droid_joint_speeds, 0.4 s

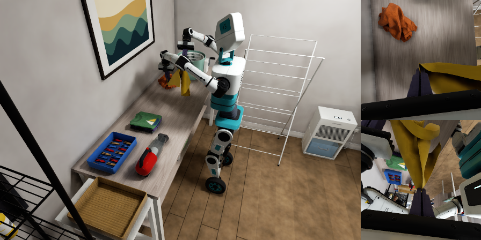R joints 109 33 -73 95 134 -73 151, 385 36 423, -12 73 -67, -99 -16 0, 2. L joints 117 -4 -128 54 -36 70 -43, 558 -47 202, 2 -21 -98, -100 -10 0, 2. Torso joints 403. Base. Camera -154 1512 1111, 28 -73 -62, -93 -36 0

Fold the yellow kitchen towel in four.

[0.00, 0.00, 0.00, 0.00, 0.00, 0.00, 0.00, 0.97, 0.06, 0.50, 0.05, 0.86, -0.12, -0.61, 0.13, 1.00, -0.001, 0.000, 0.000, 0.000]
